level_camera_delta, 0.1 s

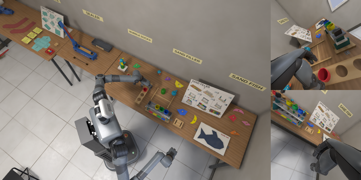R 224 1647 217, -1 100 0, 68 1 73, 22, tips 17 27 123, 25 66 125, 6 66 125, -13 40 67. L 34 1672 892, 0 100 0, -96 0 29, 70, tips 16 -3 123, 27 -90 125, 6 -90 124, -13 -40 66. Base. Camera 1798, -4 89 46, 100 5 0

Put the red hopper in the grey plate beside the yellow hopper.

R500500500t500500500i500500500m500500500r500500500 L498503499500500500497t501496501i500502500m500502501r500500500
